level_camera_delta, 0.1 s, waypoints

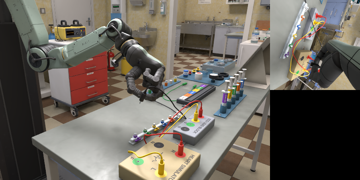R 27 228 584, -15 53 -83, 97 25 -2, 0, tips 23 42 128, 25 66 130, 8 55 75, -13 51 67. Base. Camera 375, 0 33 94, 100 -1 0

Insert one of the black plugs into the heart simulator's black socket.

R513504471486514489500t502513494i502489494m500499501r500500500 B500500500
